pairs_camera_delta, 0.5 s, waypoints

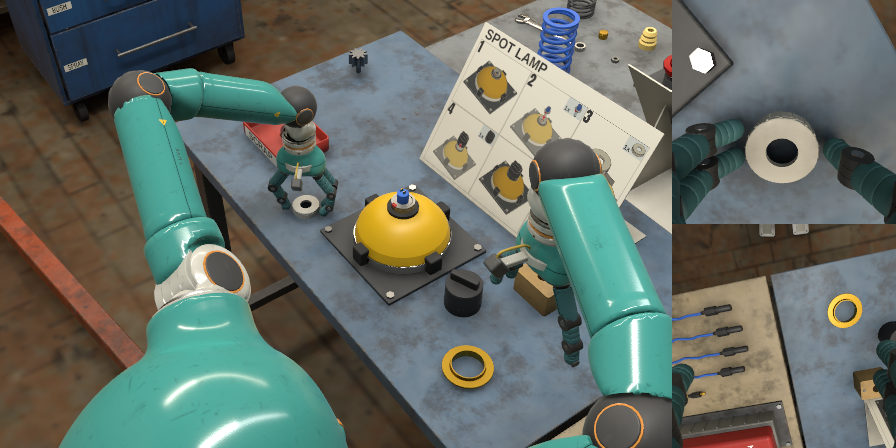R 251 109 1112, 3 70 71, -43 -63 65, 126, tips 0 -75 146, 12 74 147, -12 74 147. L -59 -38 1697, 4 70 71, -99 -6 12, 56, tips 0 37 145, 12 -36 147, -12 -36 147. Base. Camera 1193, -3 -70 -71

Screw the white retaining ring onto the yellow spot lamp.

L: position x=+0 y=-5 z=-6 grip=-27 thumb thumb_x=+0 thumb_y=-17 thumb_z=-3 index index_x=+0 index_y=+14 index_z=-2 middle middle_x=+0 middle_y=+15 middle_z=-2 | base forward=-1 left=+0 turn_left=+0.0
